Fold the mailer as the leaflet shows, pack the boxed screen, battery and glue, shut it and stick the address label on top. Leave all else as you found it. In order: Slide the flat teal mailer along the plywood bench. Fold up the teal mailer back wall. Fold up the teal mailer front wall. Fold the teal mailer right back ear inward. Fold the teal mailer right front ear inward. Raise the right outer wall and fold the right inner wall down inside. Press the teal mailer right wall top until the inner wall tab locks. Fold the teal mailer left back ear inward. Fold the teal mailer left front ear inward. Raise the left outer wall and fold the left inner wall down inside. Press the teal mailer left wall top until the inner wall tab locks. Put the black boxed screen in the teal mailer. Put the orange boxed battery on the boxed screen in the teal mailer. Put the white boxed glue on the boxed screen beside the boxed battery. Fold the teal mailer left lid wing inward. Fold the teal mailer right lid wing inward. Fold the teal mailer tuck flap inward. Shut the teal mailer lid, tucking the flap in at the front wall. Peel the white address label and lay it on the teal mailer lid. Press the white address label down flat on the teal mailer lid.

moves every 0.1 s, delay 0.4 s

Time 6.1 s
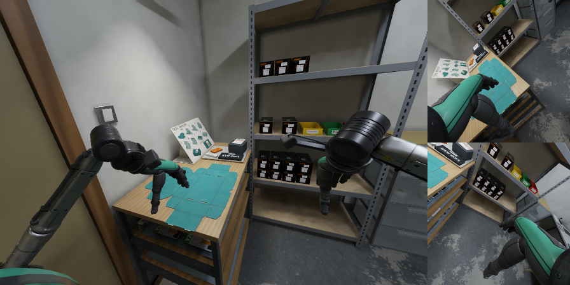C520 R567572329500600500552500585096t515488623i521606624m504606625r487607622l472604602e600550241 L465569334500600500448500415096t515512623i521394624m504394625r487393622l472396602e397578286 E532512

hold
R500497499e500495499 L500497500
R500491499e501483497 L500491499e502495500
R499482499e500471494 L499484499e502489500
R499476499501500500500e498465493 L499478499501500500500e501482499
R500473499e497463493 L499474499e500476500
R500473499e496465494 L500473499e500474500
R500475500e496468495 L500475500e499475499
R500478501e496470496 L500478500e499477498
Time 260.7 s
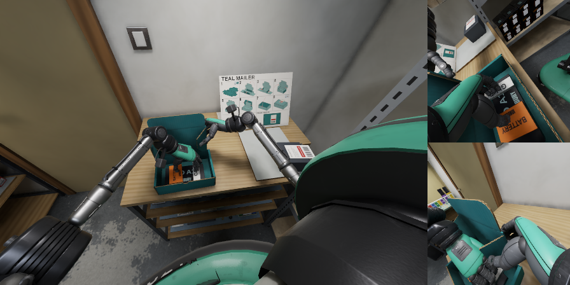C548 R485611356431558457447500585034t514513625i521562626m504560625r487561621l472562609e571598283 L474634335486599498403486480062t515492625i521415625m504414625r487415622l472412609e430580256 E471546

Rt504540488i499481493m500491495
Rt502527491i499482492m501491495
Rt501519493i499481492m501489496r500496500l500496500 Lm499501501
Rt500512496i499483494m501490497r500494500l500495500
Rt500512496i499485495 Li501498501
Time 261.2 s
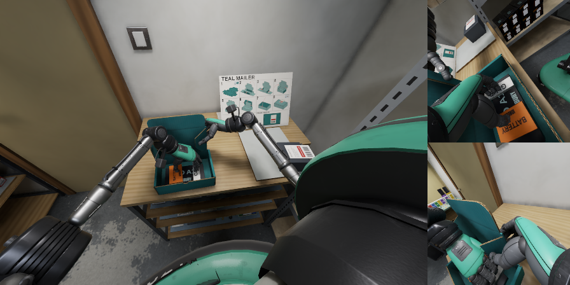C548 R485611356431558457447500585017t515525623i521558625m504556624r487555621l472556609e571598283 L475634335486599498403486480062t515492625i521415625m504414625r487415622l472412609e430580256 E471546

Rt500517494i498484494m500491496
Rt500521492i498483492m500491495
Rt501523491i497483491m500491495 Li501498500
Rt501528489i495479491m500487495r500498500l500498500
Rt500528489m500488495 L497503498
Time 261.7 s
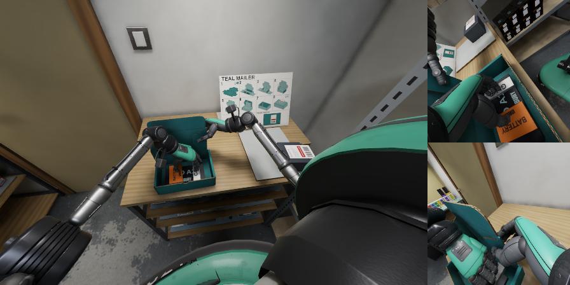C548 R485611356431558457448500585004t516533622i521553624m505551624r487550622l472552610e571598283 L475634335486599498403486481062t515492625i521415625m504414625r487415622l472412609e430580256 E471546

R500501501 L497488494
R500502500t500526490i498482491m498489494 L497470490t500498500i500501500m500503500r500502500l500502500
R500504499t500530488i498481491m497488494 L499459490500497500500t500497500i499501500m501501500
R500505498 L500461492500494498500t500486499i499507500m501504499l500502500
R501506499 L502470496499489496500t500499500i500503500m501501500
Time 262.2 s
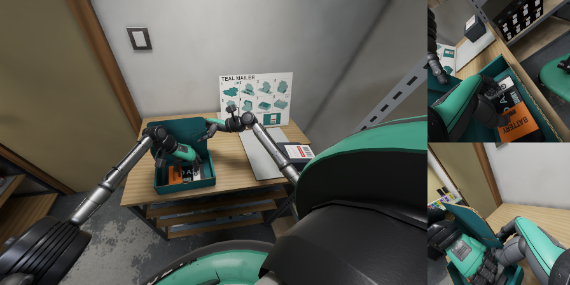C548 R485611356431558457448500585004t516531623i521550625m507550625r487547622l472550610e571598283 L474633335486599498403486480062t515492625i521415626m503414626r487415622l472412609e430579255 E471546

R500508500i498481490 L503477501499485495500t500492499i500505499m500504499
R500508500 L503481503500483494500t500506500i500499500m500499500
L503482503500482494500m500499500
L502482503500482493500
L502481503501482493500i500499500
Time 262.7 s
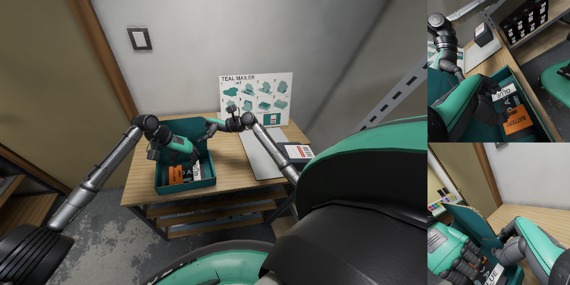C548 R485611356430558458448500585003t516531623i520550625m504548625r487547621l472549609e571598283 L474618331487599497404487474052t515485624i521417626m504417625r487416622l473414609e424579253 E471546

L502482502500482494500
L501482502500482494500e490500494
L500481502501482494500e485496494
Rt498530488i497481490m501490494 L500481501501483493500e489498493
L501481502501483493500
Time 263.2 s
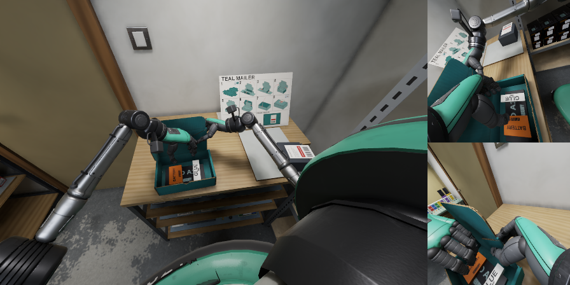C548 R485612356430557458448500585003t517530624i522550625m504548625r487547621l472549609e571598283 L476606331502600496418499442056t515489624i521417626m504417625r487416622l473415609e421582248 E471546

L500480504500482493500
L499478506501483493500
L499476508502483493500
L498476509502483493500e500499501
L497475509502483493500e493493503
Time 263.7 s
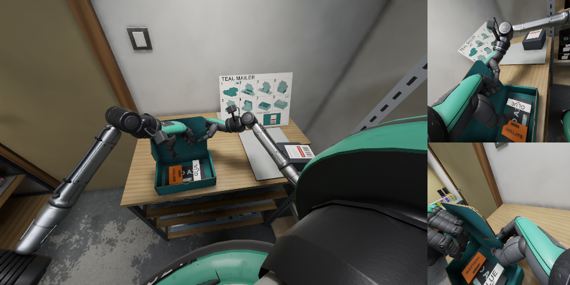C548 R485612356430557458448500585003t517530624i521549625m505548625r487547621l472549609e571598283 L477596332515599500442508419057t515489624i521417626m504417625r487416622l473415609e417582245 E471546

Rt497529488 L497475508502483493500e494493504
L498476508501483492500r500499500e500497504
L498478511501483492500e501495506
L499481517502484492500e497490509
L501489531503487491500e497484514
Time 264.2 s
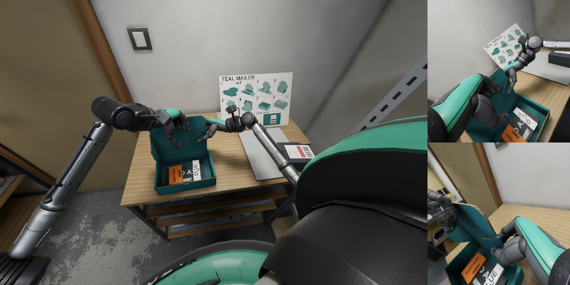C548 R485612356430557458448499585003t517531623i521550625m505548625r487547621l472549609e571598283 L476583336527596509472517405057t515489624i521417626m504417625r487417622l473415609e416582245 E471546

Rt496529488 L502496546504490490500e507486518
L503500554504492490500e518490520
L505503552504492491500
L505508540503494493500
L506514526502495495500
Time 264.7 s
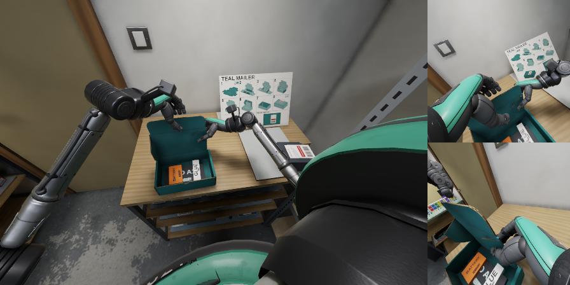C548 R485611356430557458448499585003t517531623i521550625m505548625r487547621l472549609e571598283 L476572344537590522503522403057t515489624i521417626m504417625r487416622l473415609e415577249 E471546

R500507497t495527488i498479489 L508521508501497497500t500497500
L510525494500499499500
L509520483498500500500
L507508476497500500500
L506505473496500500500t497498500
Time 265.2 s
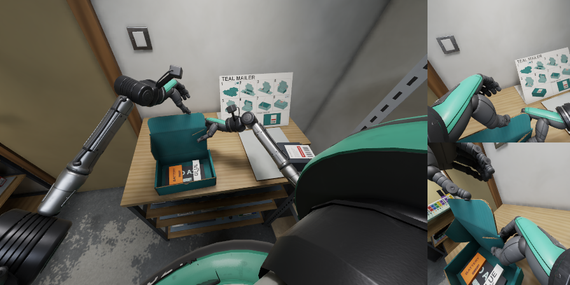C548 R485612357430558458448499586003t517532623i521551625m505549625r487547621l472549609e571598283 L478573366547583530517525405059t515492624i521417626m504417625r487416622l473415609e425574258 E471546

L506507473495500499500t499499500
L506513475494500499500
L505518478493500500500
L504524484490500503500
Rt494529488i497481490 L504528490488500508500
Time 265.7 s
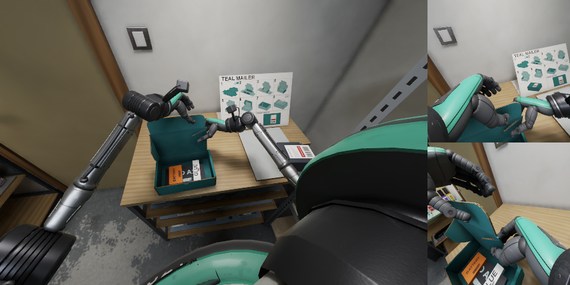C548 R485612356430557458448500585003t516531623i522550625m505548625r487547621l472549609e571598283 L483580358548583529520521404057t515489624i521417626m504417625r487416622l473415609e424580252 E471546

L503531498488500511500
L502533504489499512500e508491513
L503530505491500506500
Ri497484492
Rt496532487r501496498 L506523502496501496500l502499500
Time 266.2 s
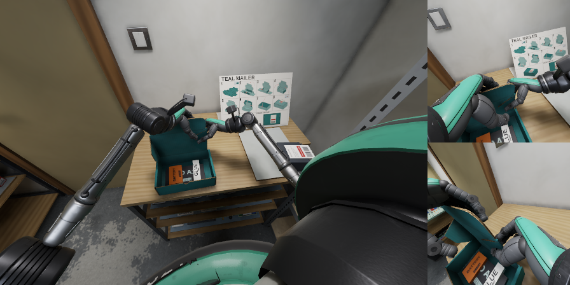C548 R485612356430558457448500585003t516530624i521548625m505548624r487547621l472549609e571598283 L485589348544588517520508402057t514489624i521417626m504417625r487416622l472415609e424583250 E471546

L506521502l503499500
hold
Ll503499500
Ll503499500
Ri497485492r502494497 Ll503499500
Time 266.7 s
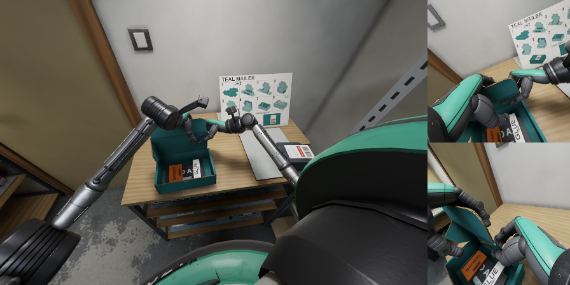C547 R485612356430558458448499586004t514529624i522547624m505548624r487547622l472549609e571598284 L483594349528595509521503402057t514489624i521417626m504417625r487416622l471415609e426579256 E471546

R500504502497498500500
L505514501
L504510501l503499499
R500503502 L503506501
R500502502 L502502501499501495500
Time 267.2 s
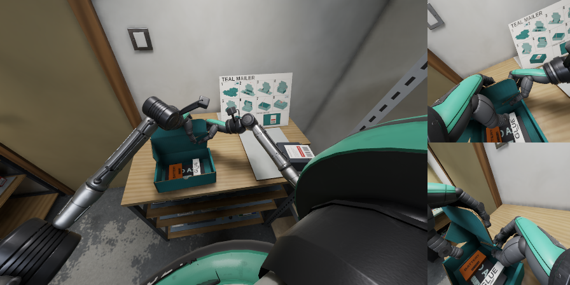C547 R485612356430558459449498586004t514529624i522548624m505549624r488547622l472549609e571599283 L483594349528595509521503402057t514489624i521417626m504417625r487416622l472414610e427579256 E471546

R500501501t498531488i498484492m500490495r500496498 L501494501500501494500l502499499
R501500501 L500484502503501494500l502500500
L499468503507501493500
Ri498482490r501496498 L498454504511501492500l500501500
L495452511514501492500l498501500e487489502
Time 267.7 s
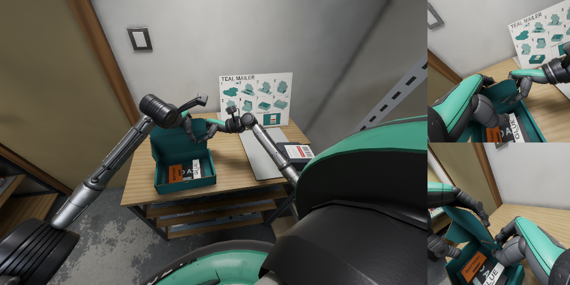C548 R485612356430558458448499585004t514529624i521548624m505548624r488546621l472549609e571598283 L483592348531595508521502402057t514489624i521417626m504417625r487416622l474414609e426578255 E471546

L493459518514501492500l497501500e483485503
L494476514509501495500e489490502
L498492506504500498500
hold
hold
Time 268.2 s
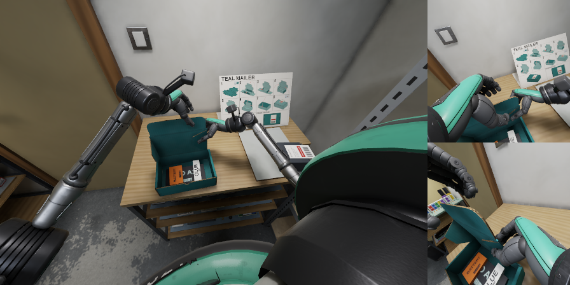C548 R485611356430557457448500585003t514530624i521549625m505548625r488545621l472549609e571598283 L482573351542588523520516403057t514489624i521417626m504417625r487416622l474415609e422576254 E471546

hold
hold
R499502503497500499500 L498502510
R498502506494500498500 L496503520501500499500
R498502508492499498500 L495504525502499499500
R498503508492499498500 L495504525
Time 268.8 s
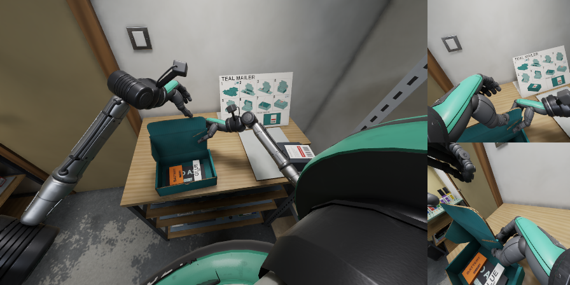C548 R485611356430557457448500585003t514530624i521549625m505548625r488545621l472549609e571598283 L482569354545585528520521404057t514489624i521417626m504417625r487416622l472415609e420574255 E471546

R498503508492500498500 L495504524502499499500
R498503507492500498500 L496504524
R498504507492500498500 L495504524502499500500
R498504507493499498500 L496503524502499500500
R499506504496499499500 L495503524502499499500e504486510
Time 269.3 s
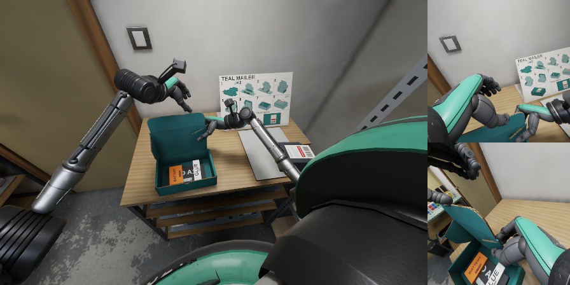C548 R484611358432554451448510585003t514530624i521548624m505548625r488545621l472549609e569596288 L480570363545584530521522405057t514489624i521417626m504417625r487416622l472415609e423572258 E471546

R500508500 L495505523502499499500e501482510
R500510497 L496510517e499486506
R500511497499500499500 L499515510e499493503
R500512497 L500521504e498502499
Rt504533485i498485492m500492495r501498499 L501523500e499508496
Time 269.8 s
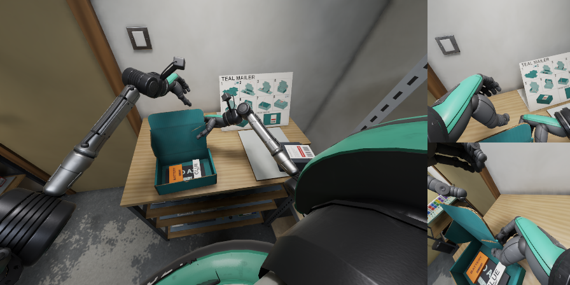C548 R484612362433550445448521583003t515530624i521548624m505548625r488545621l472549609e566594293 L478572377546582533522525406057t514489624i521417626m504417625r487416622l472415609e427566263 E471546

L503516493
L505505487
L506498482498500499500
L506496480496500499500t501502500
L505497480495500499500
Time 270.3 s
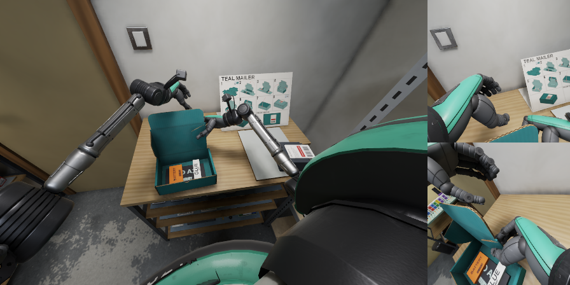C548 R484612362433550446448521583003t516530624i521548624m504547624r488545621l472549609e566595293 L478580381546582533522526406057t514489624i521417626m504417625r487416622l472415609e426564265 E471546

L505500480495500499500t501503500
L505505479494500498500t501504500
L505507481494501498500t501506500
L504506488496501499500
L502503496498500500500t501508500
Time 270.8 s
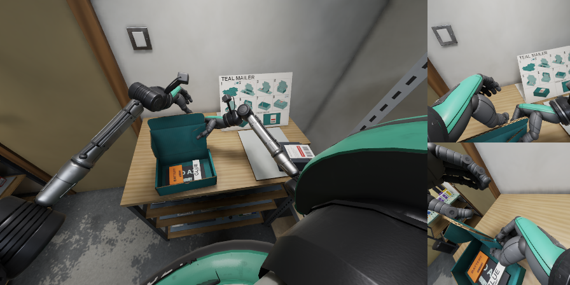C548 R484613361433550445448521583003t518529624i521547624m503547623r489544620l472549609e566595293 L480580370547583530523521405054t515486624i521417626m504417625r487416622l472415609e422568261 E471546

Lt501509500
Lt500510500
L501503500499500500500t500511500
L502508495496500501500t500511500
L504514491494500503500t500512500
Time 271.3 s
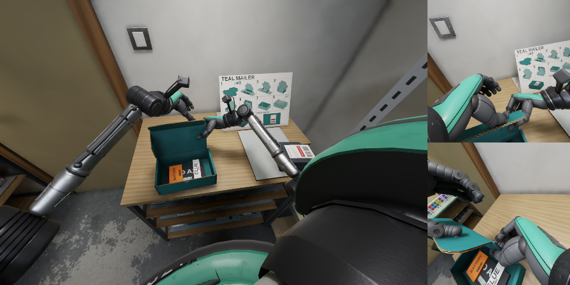C548 R484613361433550446448521583003t518527624i521546623m503547623r489544620l472549609e566595293 L482582363549584524523515404053t515485624i521417626m504417625r487416622l472415609e420571258 E471546

L504520491492500506500t500513500e501497503
L505523493490500509500t499515500
L504525497490499510500t498516499
L503525500491499509500t497515499
L500517501495500506500t496509499
Lt496503500
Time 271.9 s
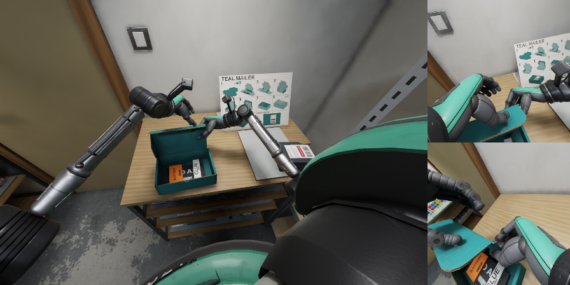C548 R484613361433550446448521583004t518527624i521546623m503547623r489544620l472549609e567595293 L483586360545587519523509403052t517484624i521417626m504417625r487416622l472415609e420570258 E471546

Rt500533487i498484492m502494497r500499499 Lt497498500
L499503502500500501500t496496500
Lt496494500
Lt496493500
Lt496493500
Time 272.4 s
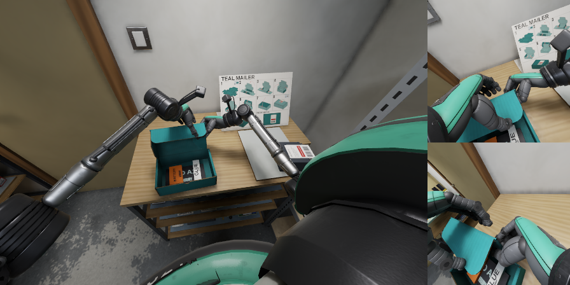C548 R484613361433550445448521583002t519529623i521547624m503546623r489544620l472549609e566595293 L484594358534594508523500403067t517500624i521417626m504417625r487416622l472415609e424568261 E471546

Lt496493500
Rt498531487i497482490m501492496 Lt496492500
R498507497 L498501502500500500500t498495500i500502500m500503500r500503500l500504500
R498505497 L498502502497500501500t499491500i500508500m500508500r500508500l500506500
R498502497t498524492i498486493m502494496 L498502501493500501500t500495500i500501500m500501500r500506500l500505500
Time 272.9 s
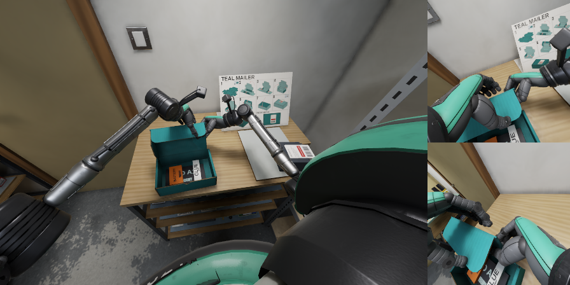C548 R484613362433550445448521583002t520530623i522548624m504547624r488545620l472549609e566595293 L484594358533594508523500403062t516495624i521417626m504417625r487416622l472415609e424568261 E471546

R498501497t499508498i499495498m501498499r500499500 L499502501492501502500t500484499i500505499m500501499
R498500496t501500500i501500500m500501500r500501500l500501500 L499502500492501502500t501472496i500509498m500502498
R499500495t501499500i501501500l500502500 L500501500492500502500t502463492i499515497m500507498e507487509
R499500494t501498499i500501499m500501499r500502500l500503500 L499501500492500501500t502466492
R499499494t500497500i500501499m500501499r500503500l500503500 L500500500492500501500r500505499e506484509
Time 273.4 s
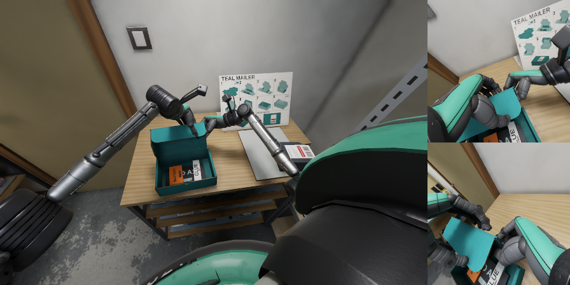C548 R484613361433550445448522583002t519530624i521548624m503547624r488545620l472549609e566594293 L484595357532595501523493403055t516492624i521421626m504421625r487423622l472420609e425567262 E471546

R500499495t499496499i500506499m500507499r500508500l500507500 L500500500492500502500r500505499
R500499495t496491500i500515500m500515500r500515501l499516500 L500500500t504462489i500519496m500512498l500505500
R501499496t495486500i501524499m501524499r499525502l500523500 L500500500498500500500l500508500
R504498496503499501500t494483500i499524499m501521501r500519501l500519500 Lt504463490i500519497m500512499l500503500
R508496496507499502500t495486500i499512500l501513500 Lt504465491i499516498m500510499l500502500
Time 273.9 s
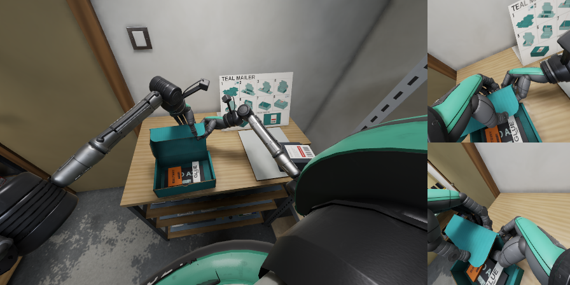C548 R484613360433550445448522583012t520526624i522554625m503551625r488548620l472552609e567595292 L484596356530595487523480405046t514485624i521424625m504423624r487422622l472421609e429561266 E471546

R515493494513499503500t497493500i499501501r500508500 Lt503468492i499513498m500508499r500503500l500502500
R521491493516499504500t500502500 Lt502473494i499511498m500506499r500502500
R527492496512502503500t502507501 L501501499t502477496i500509499m500505499l500502500
R532495500506507502500t502508500 L501501499500500501500t502479496i500508499r501501500
R536499504502511501500t501507500 L502501494504500502500t501481497i500507499m500504499e489498497
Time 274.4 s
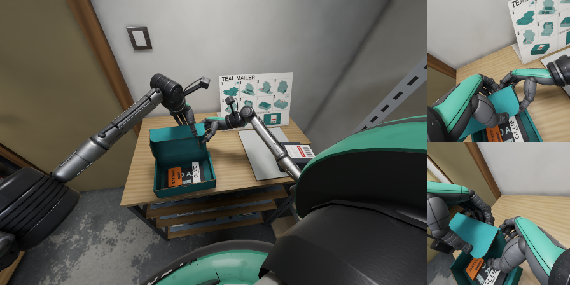C548 R487612358433553448447515583057t514506624i521580624m504576625r488572621l472577610e570596289 L484595356529594485523477405046t514486625i521426625m504424625r487423621l472423609e430559268 E471546

R535501508501510500500t500506500 L503502488508500503500e479499493
R521506511502500497500 L504504484510500504500t502475495i500510498m500506499r500502500e478503490
R506512514503489494500 L505505483510500504500t503468493i500512498m500507499r500503500
R497516517504484493500 L505506484510501506500t503465492i499514498m501508499l501502500
R494520518504485493500 L505508485509501507500i499514497
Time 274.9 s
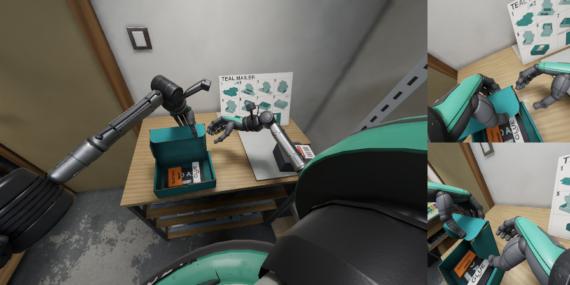C548 R503609358426557464456500590048t515514624i521577625m504577625r488577622l472579610e579597278 L485596354527595489523482404047t514487625i521425625m504424625r488423622l472424609e428559267 E471546

R486528520502491495500 L506509484509500508500t502467491r500504499
R477536521 L506509483508500508500t502470493i500513498r500503499
R468538516 L506511485507500507500t501474495i500511499m500507499
R463535507 L505513487505500507500t501477495i500510499m500506499r500502500
R461529497 L505514488504499507500t500479496i500509499m500505499r500501500l501501500
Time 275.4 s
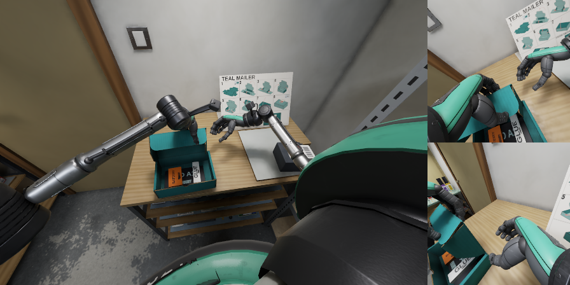C548 R505617366440566455440500580044t515517624i521577625m504577625r488577622l472579610e577593288 L486597347518598508523504403045t515485625i521426625m505425625r488423622l472424609e419561262 E471546

R462523490 L505514489504499506500t500481497i499507499
R468514487 L503512494
R475507487 Lt501478496i500509498
R486502492 Lt501477495m500506499l499502500
Lt501476495i500510498
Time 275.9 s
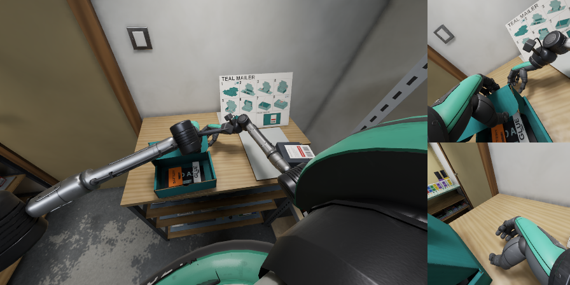C548 R487635370442567454439501579044t515517624i521577625m504577625r488577622l472579610e562594297 L488600340505597522523520405045t515486625i521426625m504425625r488424621l473424609e418564260 E471546

R500501501 L500506502499500501500t502474495i500511499r500502500
Lt502471494i499512498m500507499l500502500
Lt502470493l501502500
Lr500502500
Lt502471494i500512498
